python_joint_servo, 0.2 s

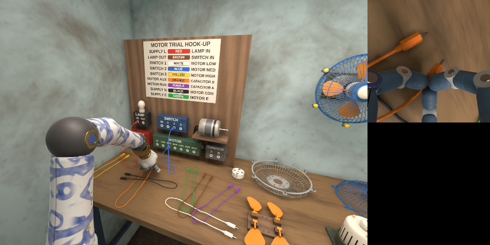R joints -30 11 -17 113 0 24 66, 570 113 30, 54 7 -84, 54 -80 28, 4, tips 0 -11 132, 8 4 130, -9 6 132. Torso joints 327. Base. Camera -66 -306 547, 88 35 -33, 37 -93 2
arm.servo_j([-0.518, 0.193, -0.301, 1.974, -0.001, 0.413, 1.144])
arm.gripper.move(0.004)
arm.move_thumb(0.000, -0.011, 0.132)
arm.move_index(0.008, 0.004, 0.130)
arm.move_middle(-0.009, 0.006, 0.132)
torso.move(0.327)
base.move(0.000, 0.000, 0.000)

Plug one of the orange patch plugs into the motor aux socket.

arm.servo_j([-0.523, 0.177, -0.305, 1.951, -0.009, 0.453, 1.150])
arm.gripper.move(0.000)
arm.move_thumb(0.000, -0.009, 0.131)
arm.move_index(0.007, 0.003, 0.130)
arm.move_middle(-0.007, 0.004, 0.130)
